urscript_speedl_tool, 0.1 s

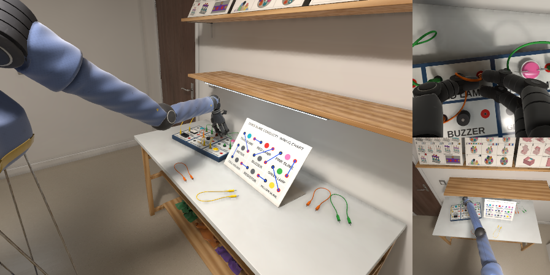R 112 631 1405, 23 96 17, 58 1 -82, 0, tips 0 -14 160, 15 10 158, -15 8 159. Base. Camera 691, 1 42 91, 100 -1 0

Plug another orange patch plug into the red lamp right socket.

speedl(in_tool([-0.016, 0.006, 0.013, 0.00, 0.00, 0.00]), a=5)
rq_move(255)
set_thumb([0.000, 0.000, 0.000])
set_index([0.000, 0.000, 0.000])
set_middle([0.000, -0.011, 0.003])
set_base([0.000, 0.000, 0.00])
